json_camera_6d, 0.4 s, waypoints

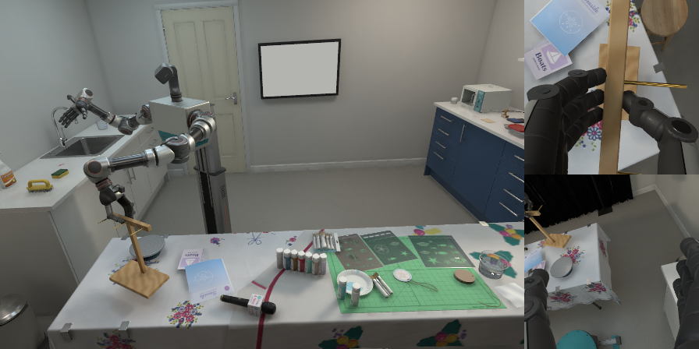R -1126 -326 1872, 5 79 -62, -96 20 19, 126, tips 0 -75 145, 23 74 147, 0 74 147, -23 74 147. L -568 183 1295, 44 88 20, -47 41 -78, 12, tips 0 17 145, 23 -13 147, 0 -13 146, -23 -13 147. Base. Camera 1081, -5 -90 -44
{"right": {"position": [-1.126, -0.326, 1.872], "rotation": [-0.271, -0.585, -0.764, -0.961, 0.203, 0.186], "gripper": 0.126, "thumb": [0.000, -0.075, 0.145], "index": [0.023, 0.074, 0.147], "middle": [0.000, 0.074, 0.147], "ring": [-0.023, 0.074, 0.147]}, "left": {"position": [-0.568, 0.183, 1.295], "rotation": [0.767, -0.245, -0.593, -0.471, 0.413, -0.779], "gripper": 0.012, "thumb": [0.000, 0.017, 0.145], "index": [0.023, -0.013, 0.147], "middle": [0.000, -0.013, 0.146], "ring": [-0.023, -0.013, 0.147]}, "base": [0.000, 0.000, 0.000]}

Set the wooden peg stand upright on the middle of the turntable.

{"right": {"position": [-1.126, -0.327, 1.872], "rotation": [-0.271, -0.586, -0.764, -0.961, 0.203, 0.186], "gripper": 0.126, "thumb": [0.000, -0.075, 0.145], "index": [0.023, 0.074, 0.147], "middle": [0.000, 0.074, 0.147], "ring": [-0.023, 0.074, 0.147]}, "left": {"position": [-0.578, 0.167, 1.302], "rotation": [0.818, -0.298, -0.492, -0.345, 0.429, -0.835], "gripper": 0.000, "thumb": [0.000, -0.007, 0.133], "index": [0.023, 0.001, 0.141], "middle": [0.000, -0.001, 0.141], "ring": [-0.023, 0.001, 0.142]}, "base": [0.000, 0.000, 0.000]}
